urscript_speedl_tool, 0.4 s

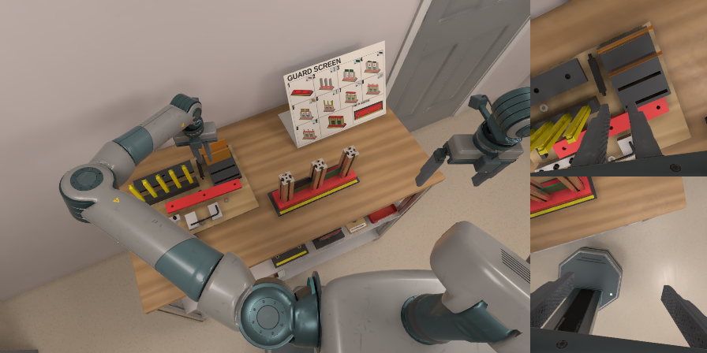R 434 706 352, 0 100 0, 100 0 -1, 128. L -238 935 566, 0 100 0, 99 0 15, 26. Base. Camera 1084, -3 89 46, 100 3 0

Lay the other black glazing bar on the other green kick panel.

speedl(in_tool([0.000, -0.001, 0.000, 0.00, 0.00, 0.00]), a=5) # right
rq_move(0) # right
speedl(in_tool([0.031, -0.067, 0.155, 0.00, 0.00, -0.27]), a=5) # left
rq_move(204) # left
set_base([0.000, 0.000, 0.000])
